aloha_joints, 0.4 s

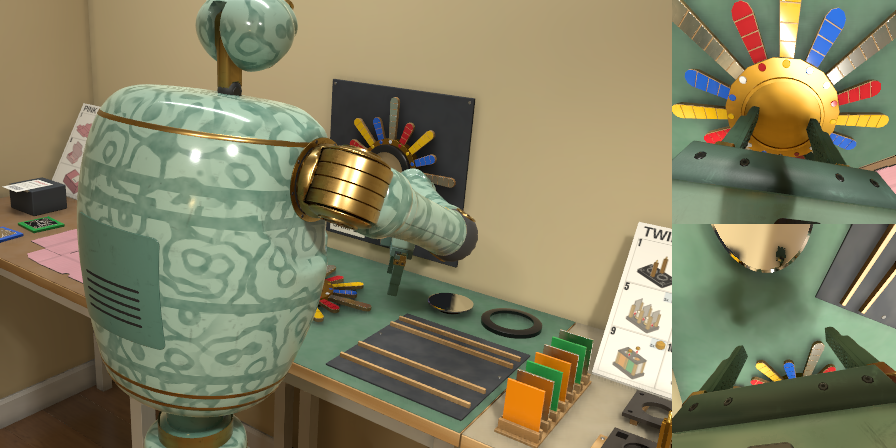R joints 71 9 -67 64 101 -109 -39, 549 -34 54, -7 13 -99, -83 -55 -1, 110. L joints 94 32 -114 105 100 -78 -36, 442 143 29, 0 1 -100, -72 69 0, 67. Torso joints 302. Base. Camera -727 -812 667, 76 56 -31, 60 -80 5
[1.641, 0.564, -1.994, 1.830, 1.748, -1.356, -0.622, 0.61, 1.239, 0.154, -1.174, 1.120, 1.763, -1.906, -0.685, 1.00, 0.302, 0.000, 0.000, 0.000]

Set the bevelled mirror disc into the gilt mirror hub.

[1.665, 0.570, -1.988, 1.847, 1.774, -1.374, -0.616, 0.61, 1.270, 0.224, -1.146, 1.001, 1.704, -1.901, -0.860, 1.00, 0.302, 0.000, 0.000, 0.000]
